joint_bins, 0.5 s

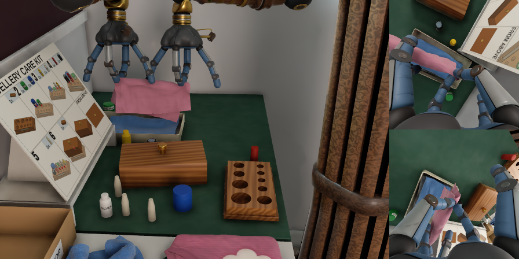R joints 7 55 -82 93 67 -91 -48, 499 202 186, -20 14 -97, -62 75 24, 0, tips 0 -10 175, 116 0 177, 0 9 173, -116 0 177. L joints 56 71 -98 97 71 -100 -9, 617 369 199, -23 17 -96, -59 76 27, 0, tips 0 10 175, 116 0 177, 0 -9 173, -116 0 177. Torso joints 505. Base. Camera -606 883 652, 75 -49 -44, -55 -83 -1

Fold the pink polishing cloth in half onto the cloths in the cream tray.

125 121 129 125 131 135 126 0 128 128 128 128 128 128 128 128 128 128 128 128 129 139 111 128 139 130 131 0 128 128 128 128 128 128 128 128 128 128 128 128 128 128 128 128
